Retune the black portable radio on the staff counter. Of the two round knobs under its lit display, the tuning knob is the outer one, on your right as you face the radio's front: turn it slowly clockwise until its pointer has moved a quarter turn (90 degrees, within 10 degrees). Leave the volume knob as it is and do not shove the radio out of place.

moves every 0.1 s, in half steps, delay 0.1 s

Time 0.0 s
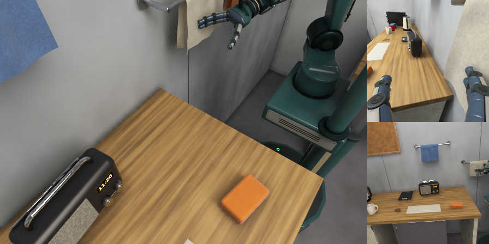C552 R523616423423522440437491577106t500437622i510562623m490562623e619581452

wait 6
R500500497t500501500i500499500m500499500
R495500478499504493500t500509500i500491500m500491500
R487500456498506486500t500512500i500488500m500488500
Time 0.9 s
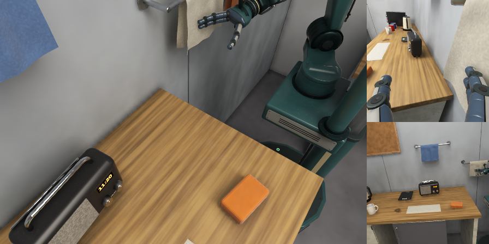C552 R523616423423522440437491577106t500437622i510562623m490562623e619581452

R478502430496510480500t500511499i500489499m500489499
R474506410495514475500t500508499i500490499m500490499
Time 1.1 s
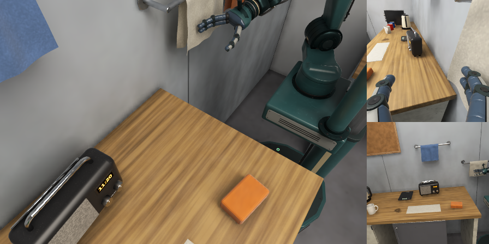C552 R522617419423526442439494579096t500444623i510554624m490554624e618580452

R470508402495516475500t500507500i500489500m500489500
R469510403495518475500t500506500i500488500m500488500
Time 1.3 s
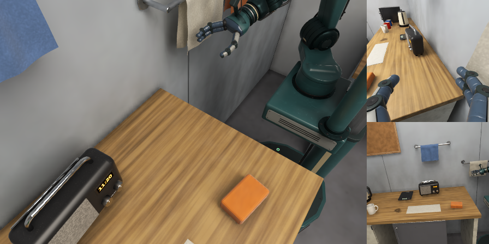C552 R518617409423532445442502582084t500450622i510548623m490548623e615580453

R469514403494520477500t500506500i500488500m500488500
R467516405493520480500t500507500i500488500m500488500
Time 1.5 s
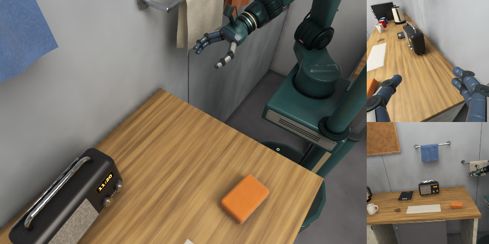C552 R515619398423538449448509585074t500454622i510542623m490542623e608581451

R467518408493520480500t500507500i500488500m500488500
R466520409493520480500t500508500i500494500m500494500
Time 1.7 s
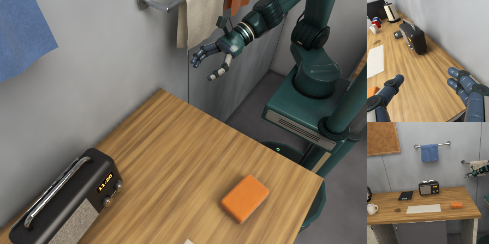C552 R511621387422543454456515589063t500457622i510535623m490535623e600582446

R464524410493522482500t500509500i500495500m500495500
R464526410493522485500t500509500i500496500m500496500
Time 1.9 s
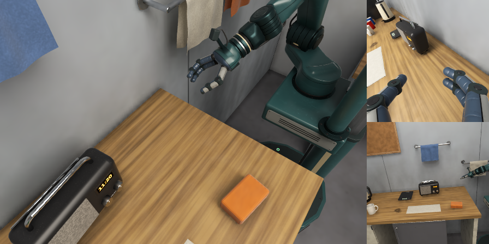C552 R507623377423548459464521591053t500462622i510529623m490529623e591583439

R463526411493524485500t500510500
R461528413490524485500t500508499i500492499m500492499
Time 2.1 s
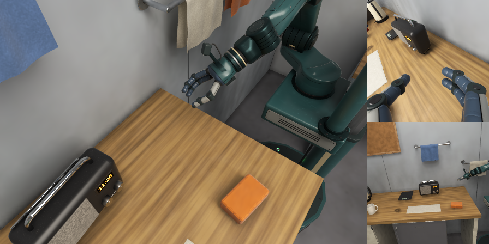C552 R502627367423552464474525593046t500467622i510527623m490527623e583587431

R461532413490526488500t500503500i500499500m500499500
R461534416491528489500t500508498i500494499m500494499
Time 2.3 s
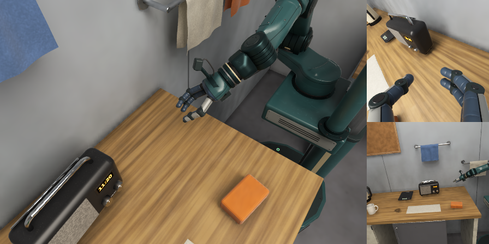C552 R497630357423556470484530594038t500472622i510524623m490524623e575591421

R458534418489528491500t500501500i500502500m500502500
R455536421488530492500
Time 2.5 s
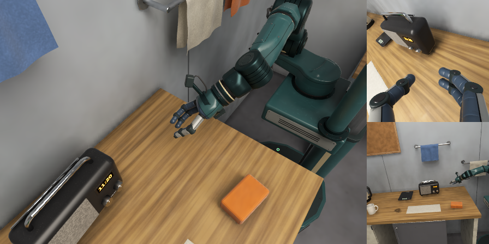C552 R493634348423559476496533594034t500475622i510523623m490523623e568596410

R454538426488532492500e443564394
R456538432488534495500e451566398
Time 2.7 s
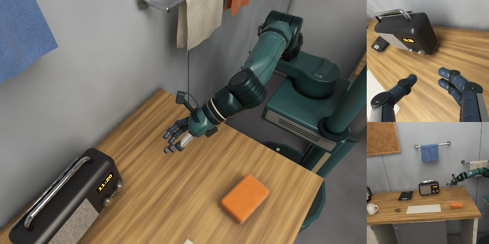C552 R487638339423561482508537593033t500476622i510523623m490523623e561602399

R458536444487534497500e459562407
R460534455487532500500
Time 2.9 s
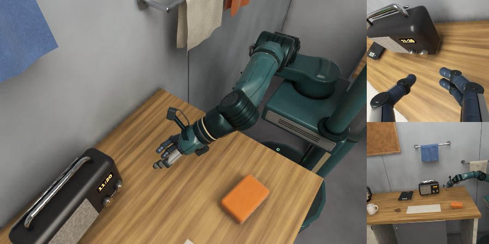C552 R482643332423563490521541589035t500475622i510524623m490524623e555609388

R464530470490530503500
R469524482491528505500
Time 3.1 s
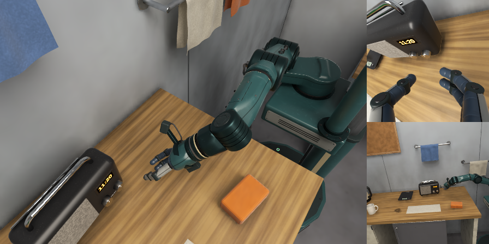C552 R477647327422563497532544583035t500475622i510524623m490524623e551615379

R478518492493522504500
R489512499494514502500
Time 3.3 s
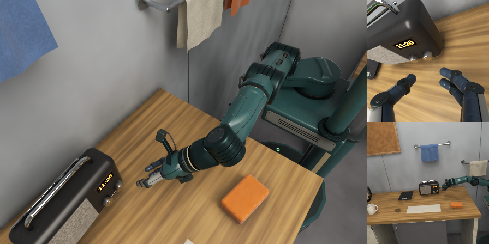C552 R473650324422562503541548578035t500475622i510524623m490524623e548619372

R494504502497508503500
R500500503
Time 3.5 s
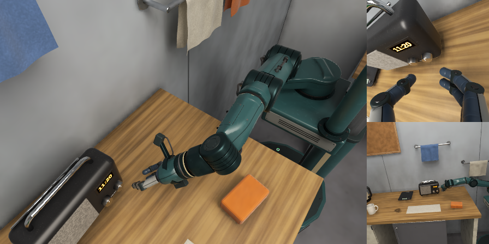C552 R471652324421561506545550574035t500475622i510524623m490524623e548621370

R503500503500500500500
hold
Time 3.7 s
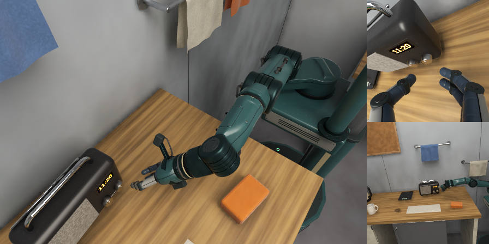C552 R471652324421561507546550573035t500475622i510524623m490524623e547622369

R501500502
R497508497
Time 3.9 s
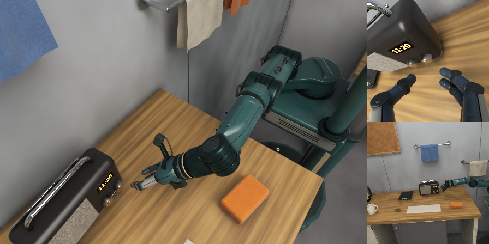C552 R471652324421561507546550574035t500475622i510524623m490524623e547622369

R489520493
R481526495500498500500
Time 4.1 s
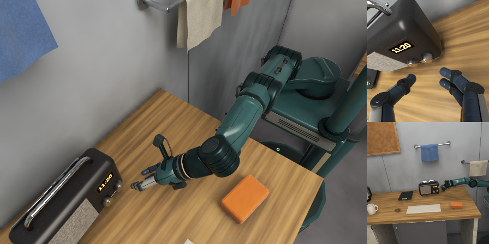C552 R470653324421561507546550574035t500475622i510524623m490524623e547622368

R475528498
R473526502
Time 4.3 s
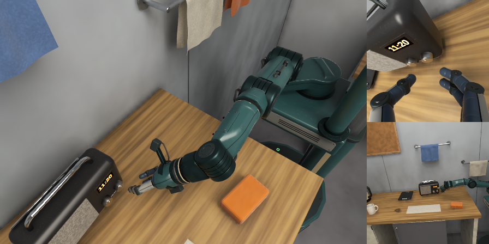C552 R468656323421561507545550574035t500475622i510524623m490524623e546624367

R473522505
R474518506
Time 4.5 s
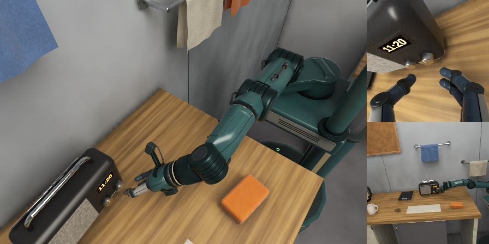C552 R465659323421561507545550574035t500475622i510524623m490524623e544626366

R476514509
R481508508
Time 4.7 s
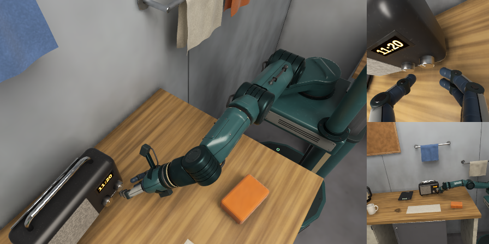C552 R461661323421561507545550574035t500475622i510524623m490524623e543628365

R485506507
R491504508
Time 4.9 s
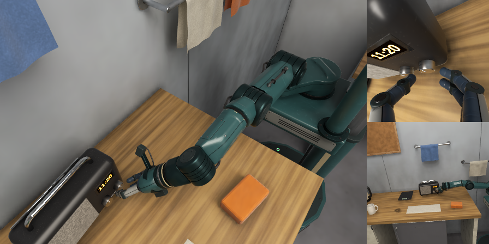C552 R459663324421561507545550574035t500475622i510524623m490524623e541629364

R494502508
hold
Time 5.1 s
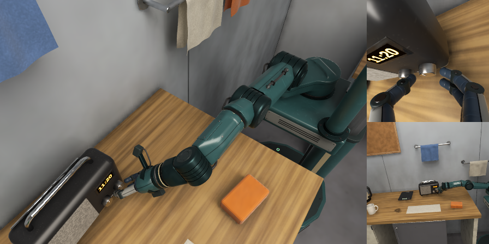C552 R457663324421561507545550574035t500475622i510524623m490524623e541630364

R503500503
hold
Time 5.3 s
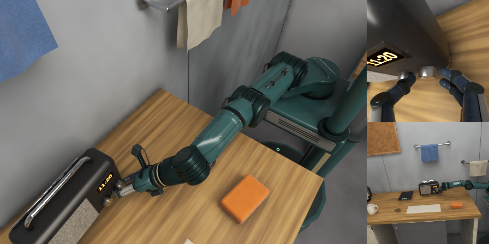C552 R457663325421561507545550574035t500475622i510524623m490524623e540630364

hold
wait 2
R505498506
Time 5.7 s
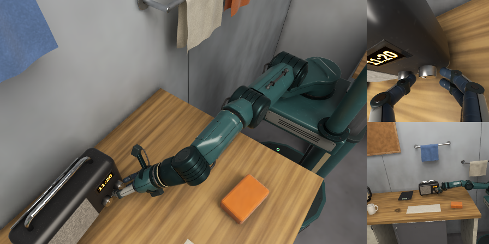C552 R457664324421561507545550574035t500475622i510524623m490524623e540630364

R506498508
hold
